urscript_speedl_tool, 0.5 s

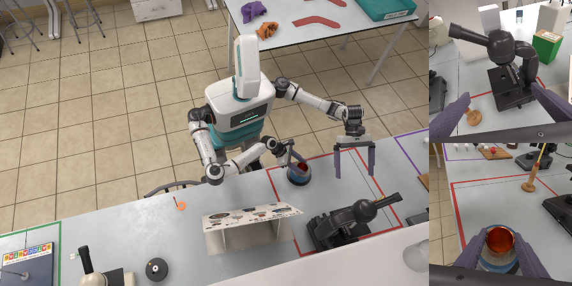R 418 1352 688, 74 64 -19, -24 0 -97, 56. L 560 1133 540, 6 63 -77, -100 0 -8, 128. Base. Camera 1449, -2 85 53, 100 3 0

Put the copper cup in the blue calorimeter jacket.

speedl(in_tool([-0.008, 0.000, 0.007, 0.00, -0.01, 0.00]), a=5) # right
rq_move(159) # right
speedl(in_tool([0.000, 0.000, 0.000, 0.00, 0.00, 0.00]), a=5) # left
rq_move(0) # left
set_base([0.000, 0.000, 0.000])
